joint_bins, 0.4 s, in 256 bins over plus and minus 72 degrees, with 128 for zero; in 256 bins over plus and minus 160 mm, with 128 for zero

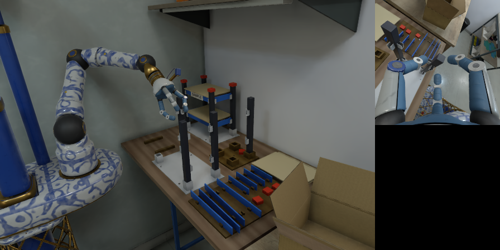R joints -69 52 -106 121 11 41 142, 409 -217 313, 6 -80 -60, -100 -8 0, 47, tips 0 -31 146, 27 16 146, -27 16 147. Torso joints 575. Base. Camera -27 -1020 649, 47 79 -40, 84 -53 -7

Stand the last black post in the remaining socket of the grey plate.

151 136 148 93 133 143 136 83 128 128 128 128 128 128 128 128 128 128 128 128 128
